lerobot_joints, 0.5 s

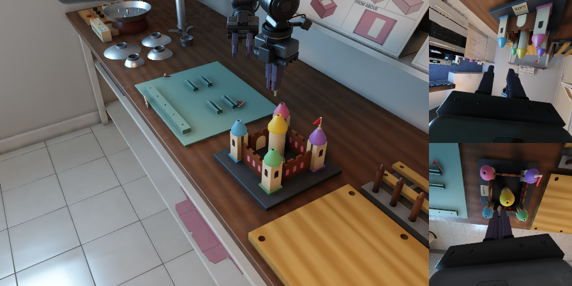R joints 85 8 -111 107 -68 -13 -29, 340 9 262, 1 5 -100, 58 -81 -3, 4. L joints 55 68 -99 98 -38 46 13, 307 225 250, -24 -87 -43, 96 -27 0, 30. Torso joints 707. Base. Camera 67 -816 748, 11 78 -61, 98 -17 -4
{"right_j1.pos": 84.6, "right_j2.pos": 8.4, "right_j3.pos": -111.4, "right_j4.pos": 107.1, "right_j5.pos": -67.6, "right_j6.pos": -12.6, "right_j7.pos": -28.6, "right_grip.pos": 4, "left_j1.pos": 55.4, "left_j2.pos": 67.8, "left_j3.pos": -99.1, "left_j4.pos": 98.1, "left_j5.pos": -37.7, "left_j6.pos": 45.8, "left_j7.pos": 13.1, "left_grip.pos": 32, "t1.pos": 707.2, "forward.pos": 0.0, "left.pos": 0.0, "turn_left.pos": 0.0}

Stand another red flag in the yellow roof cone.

{"right_j1.pos": 80.2, "right_j2.pos": 8.9, "right_j3.pos": -113.1, "right_j4.pos": 102.7, "right_j5.pos": -67.8, "right_j6.pos": -15.2, "right_j7.pos": -18.7, "right_grip.pos": 0, "left_j1.pos": 55.4, "left_j2.pos": 67.9, "left_j3.pos": -99.1, "left_j4.pos": 98.3, "left_j5.pos": -37.7, "left_j6.pos": 45.7, "left_j7.pos": 13.2, "left_grip.pos": 32, "t1.pos": 707.2, "forward.pos": -0.1, "left.pos": 0.0, "turn_left.pos": 0.0}
